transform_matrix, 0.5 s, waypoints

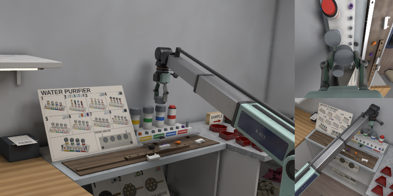R 957 -228 195, 0 0 -100, -100 1 0, 54. Base. Camera -327 943 495, 75 -63 -17, -64 -77 6
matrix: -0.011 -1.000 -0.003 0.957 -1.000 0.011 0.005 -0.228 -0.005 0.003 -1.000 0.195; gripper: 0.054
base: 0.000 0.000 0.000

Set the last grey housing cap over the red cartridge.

matrix: 0.252 -0.968 0.001 0.992 -0.968 -0.252 -0.005 -0.346 0.005 0.000 -1.000 0.183; gripper: 0.044
